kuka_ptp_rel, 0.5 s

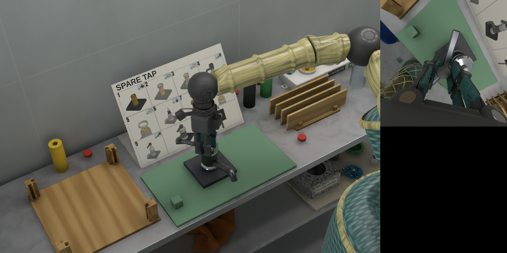R joints 113 6 83 94 112 84 40, 626 236 171, 1 0 -100, 71 -70 0, 28. Torso joints 512. Camera -526 697 1390, 69 -25 -67, -38 -92 -5

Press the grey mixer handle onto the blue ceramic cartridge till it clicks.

PTP_REL {A1 -1.31, A2 2.00, A3 2.39, A4 -3.53, A5 -1.26, A6 4.28, A7 -22.87}
GRIP(18.9)
